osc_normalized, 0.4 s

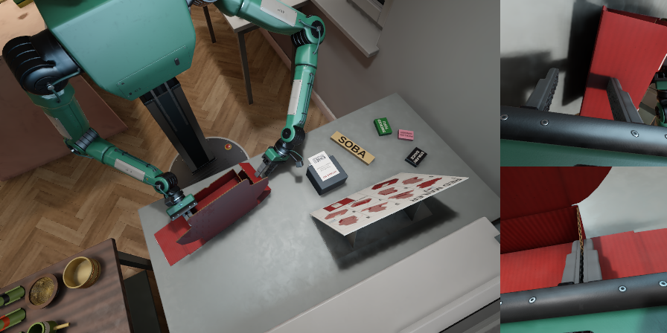R 466 -186 59, 87 0 -50, 0 -100 0, 2. L 438 154 54, 0 -74 -67, 0 -67 74, 62. Base. Camera 839 -71 1049, -41 18 -89, 58 81 -10

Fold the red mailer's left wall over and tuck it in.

[0.000, 0.000, 0.000, 0.000, 0.000, 0.000, 1.00, 0.000, -0.161, 0.049, 0.024, 0.001, 0.000, -0.05, 0.000, 0.000, 0.000]
